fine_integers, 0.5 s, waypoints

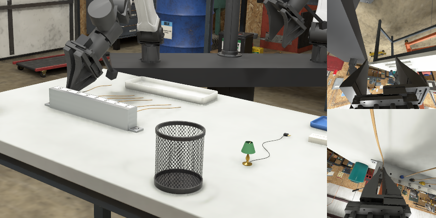R 569 -547 30, 44 -63 -64, 68 70 -21, 8. L 270 68 109, 4 -62 -78, 97 21 -13, 75. Camera 1857 -494 389, -95 13 -30, 13 99 3
56854,-54671,3009,7834,22236,-6382,754,26989,6808,10924,15940,20728,-6930,7500

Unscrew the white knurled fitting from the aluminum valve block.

56948,-54561,2928,4562,23237,-13443,274,26991,6797,10919,15944,20727,-6930,7500
